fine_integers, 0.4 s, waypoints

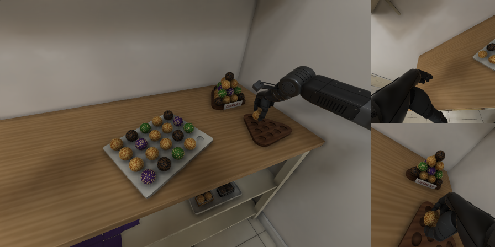R 585 -469 67, 0 1 -100, 97 -26 0, 25, tips 15 18 125, 15 72 125, 6 45 62, -10 43 56, -22 42 51. L 317 281 242, 0 0 -100, -88 -48 0, 96, tips 15 12 123, 21 -106 124, 4 -106 125, -13 -107 122, -28 -104 102. Base. Head -15 33. Camera 139 -24 451, 74 -21 -63, -25 -97 3
58464,-46914,6743,-24890,-19133,-86,2548,1532,1794,12457,1458,7157,12545,617,4527,6242,-1002,4299,5583,-2191,4152,5063,31749,28068,24237,27007,-16031,22,9600,1507,1198,12309,2108,-10567,12423,400,-10621,12529,-1253,-10688,12155,-2814,-10438,10221,0,0,0,-2553,5702

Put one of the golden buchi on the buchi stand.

58506,-47021,5634,-24938,-19136,-101,1015,1602,2668,12346,1638,6335,12380,619,4493,6272,-1030,4249,5606,-2153,4158,5048,31747,28085,24234,27001,-16024,24,9600,1507,1198,12309,2108,-10567,12423,400,-10621,12529,-1253,-10688,12155,-2814,-10438,10221,2,-13,-3,-2566,5699
